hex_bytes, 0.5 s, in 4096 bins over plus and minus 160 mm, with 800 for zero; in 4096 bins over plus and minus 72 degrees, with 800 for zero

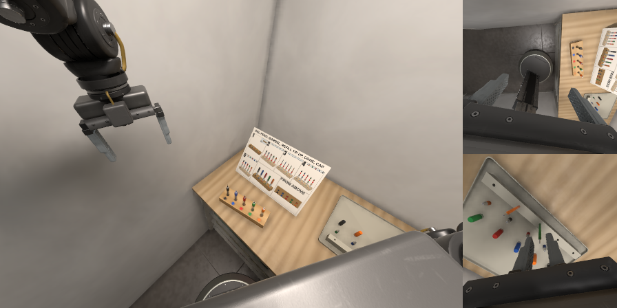R 556 657 100, 0 100 0, -98 0 -19, 23. L -208 244 259, 4 100 -8, 88 0 48, 110. Base. Camera 787, 0 72 69, 100 0 0

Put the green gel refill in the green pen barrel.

80A804843800800800FF7800800800800800800000800800800
